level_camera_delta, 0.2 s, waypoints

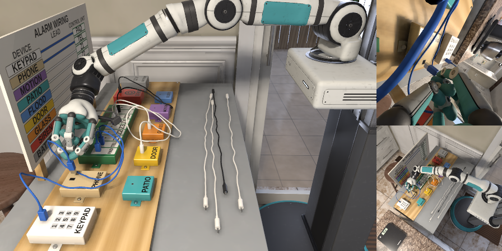R -300 433 623, -6 59 -81, -55 -69 -47, 16, tips 0 32 88, 5 -3 142, -4 -9 126, -6 3 143, 18 4 103. Base. Camera 1377, -1 49 87, 100 1 0

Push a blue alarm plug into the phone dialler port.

R498504498496500502504t500496512i488506491m492493486r510491491l502502491 B500499500
